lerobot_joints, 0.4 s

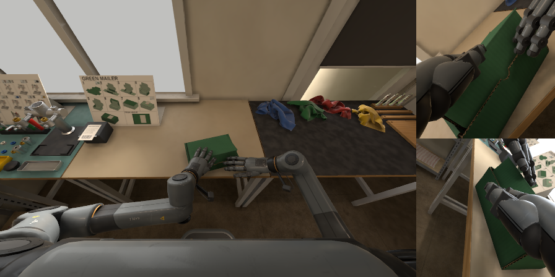R joints -14 29 -2 104 -104 73 102, 390 -170 854, 8 20 -98, 27 94 21, 28, tips 58 103 74, 33 143 97, 6 153 101, -22 144 98. L joints 17 47 -75 131 -19 -72 76, 386 25 892, 17 -5 -98, -95 27 -18, 28, tips 58 -103 74, 33 -141 99, 6 -153 101, -22 -145 97. Torso joints 720. Base. Head 0 52. Camera 125 0 1468, 62 0 -79, 0 -100 0
{"right_j1.pos": -14.0, "right_j2.pos": 29.3, "right_j3.pos": -1.5, "right_j4.pos": 104.4, "right_j5.pos": -103.9, "right_j6.pos": 73.0, "right_j7.pos": 101.7, "right_grip.pos": 30, "right_thumb_x.pos": 58.4, "right_thumb_y.pos": 102.8, "right_thumb_z.pos": 73.6, "right_index_x.pos": 33.3, "right_index_y.pos": 142.7, "right_index_z.pos": 96.7, "right_middle_x.pos": 5.6, "right_middle_y.pos": 152.8, "right_middle_z.pos": 101.5, "right_ring_x.pos": -21.8, "right_ring_y.pos": 143.6, "right_ring_z.pos": 97.7, "left_j1.pos": 16.9, "left_j2.pos": 47.0, "left_j3.pos": -75.3, "left_j4.pos": 131.3, "left_j5.pos": -18.8, "left_j6.pos": -72.0, "left_j7.pos": 75.8, "left_grip.pos": 29, "left_thumb_x.pos": 57.6, "left_thumb_y.pos": -103.0, "left_thumb_z.pos": 74.0, "left_index_x.pos": 33.1, "left_index_y.pos": -141.1, "left_index_z.pos": 98.8, "left_middle_x.pos": 5.6, "left_middle_y.pos": -153.1, "left_middle_z.pos": 101.0, "left_ring_x.pos": -21.9, "left_ring_y.pos": -144.6, "left_ring_z.pos": 96.5, "t1.pos": 720.0, "forward.pos": 0.0, "left.pos": 0.0, "turn_left.pos": 0.0, "pan.pos": 0.0, "tilt.pos": 52.0}

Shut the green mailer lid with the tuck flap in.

{"right_j1.pos": -17.0, "right_j2.pos": 30.5, "right_j3.pos": 0.4, "right_j4.pos": 106.3, "right_j5.pos": -102.1, "right_j6.pos": 73.6, "right_j7.pos": 100.7, "right_grip.pos": 29, "right_thumb_x.pos": 58.5, "right_thumb_y.pos": 102.7, "right_thumb_z.pos": 73.7, "right_index_x.pos": 33.0, "right_index_y.pos": 142.3, "right_index_z.pos": 97.0, "right_middle_x.pos": 5.6, "right_middle_y.pos": 152.7, "right_middle_z.pos": 101.4, "right_ring_x.pos": -21.7, "right_ring_y.pos": 144.7, "right_ring_z.pos": 96.6, "left_j1.pos": 16.5, "left_j2.pos": 46.8, "left_j3.pos": -75.7, "left_j4.pos": 130.6, "left_j5.pos": -19.5, "left_j6.pos": -71.5, "left_j7.pos": 76.0, "left_grip.pos": 27, "left_thumb_x.pos": 57.2, "left_thumb_y.pos": -103.2, "left_thumb_z.pos": 74.0, "left_index_x.pos": 33.1, "left_index_y.pos": -141.5, "left_index_z.pos": 97.3, "left_middle_x.pos": 5.6, "left_middle_y.pos": -153.1, "left_middle_z.pos": 101.0, "left_ring_x.pos": -21.9, "left_ring_y.pos": -144.6, "left_ring_z.pos": 96.5, "t1.pos": 719.9, "forward.pos": 0.0, "left.pos": 0.0, "turn_left.pos": 0.0, "pan.pos": -0.1, "tilt.pos": 52.0}
